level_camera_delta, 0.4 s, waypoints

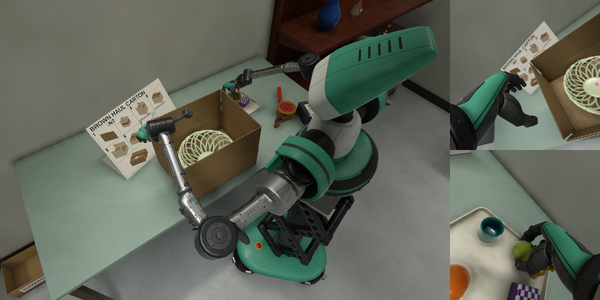R 30 1071 1189, -1 100 0, -77 -1 64, 44, tips 15 16 124, 24 75 125, 7 75 125, -10 40 66, -21 39 60. L -232 745 581, -1 100 1, 65 1 -76, 75, tips 15 -1 125, 21 -92 125, 4 -91 126, -13 -93 121, -27 -94 107. Base. Camera 1104, 0 80 60, 100 -1 0

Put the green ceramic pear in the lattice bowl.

R500470500500500500483t501519497i499490499m500491498r500500495l501502495 L499500500t500500500i500500500m500500500r500500500l500500500 B500500500
